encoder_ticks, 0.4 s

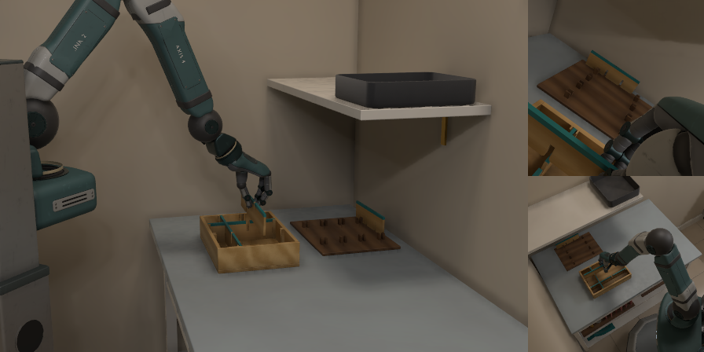R joints 34 30 128 -17 17, 487 -259 921, 16 11 -98, 67 -74 2, 0, tips 15 40 125, 24 55 125, 7 55 126. Torso joints 673. Base. Camera -907 -1031 1350, 86 46 -22, 47 -88 0
2436,2384,3501,1855,2245,0,15,40,125,24,55,125,7,55,126,673,0,0,2048

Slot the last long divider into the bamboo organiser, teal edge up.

2436,2427,3506,1790,2243,0,17,57,118,22,47,122,6,45,121,673,0,0,2048
